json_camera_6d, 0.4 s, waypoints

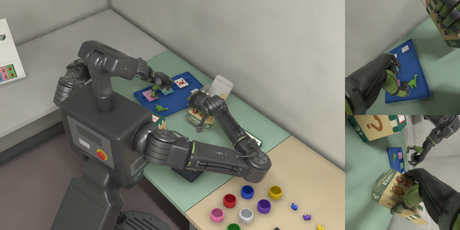R 128 -25 1852, 34 20 92, -82 -42 40, 96, tips 16 -12 123, 21 105 124, 4 100 126, -13 99 122, -28 105 102. L -44 -94 1976, 4 72 69, -74 49 -47, 29, tips 16 -16 107, 16 -77 107, 6 -43 74, -10 -40 66, -22 -39 59. Base. Camera 1396, -2 -72 -69
{"right": {"position": [0.128, -0.025, 1.852], "rotation": [-0.467, 0.884, -0.024, -0.816, -0.420, 0.396], "gripper": 0.096, "thumb": [0.016, -0.012, 0.123], "index": [0.021, 0.105, 0.124], "middle": [0.004, 0.100, 0.126], "ring": [-0.013, 0.099, 0.122], "little": [-0.028, 0.105, 0.102]}, "left": {"position": [-0.044, -0.094, 1.976], "rotation": [0.675, 0.488, -0.553, -0.736, 0.490, -0.467], "gripper": 0.029, "thumb": [0.016, -0.016, 0.107], "index": [0.016, -0.077, 0.107], "middle": [0.006, -0.043, 0.074], "ring": [-0.010, -0.040, 0.066], "little": [-0.022, -0.039, 0.059]}, "base": [0.000, 0.000, 0.000]}

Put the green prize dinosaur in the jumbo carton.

{"right": {"position": [0.128, -0.025, 1.852], "rotation": [-0.467, 0.884, -0.024, -0.816, -0.420, 0.398], "gripper": 0.085, "thumb": [0.016, 0.000, 0.126], "index": [0.021, 0.098, 0.126], "middle": [0.003, 0.094, 0.126], "ring": [-0.013, 0.096, 0.123], "little": [-0.028, 0.105, 0.102]}, "left": {"position": [-0.064, -0.075, 2.004], "rotation": [0.677, 0.493, -0.546, -0.735, 0.478, -0.480], "gripper": 0.029, "thumb": [0.016, -0.016, 0.107], "index": [0.016, -0.077, 0.107], "middle": [0.006, -0.044, 0.073], "ring": [-0.010, -0.041, 0.065], "little": [-0.021, -0.039, 0.059]}, "base": [0.000, 0.000, 0.000]}
